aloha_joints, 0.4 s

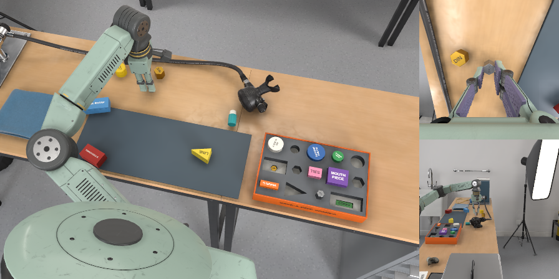R joints -68 105 77 87 75 103 59, 722 208 46, 0 0 -100, -99 -16 0, 21. Torso joints 580. Camera 88 -147 1000, 45 12 -89, 22 -98 -2
[-1.188, 1.841, 1.351, 1.514, 1.307, 1.800, 1.023, 0.18, 0.580]

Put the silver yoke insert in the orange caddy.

[-1.178, 1.868, 1.331, 1.482, 1.286, 1.828, 1.033, 0.10, 0.581]
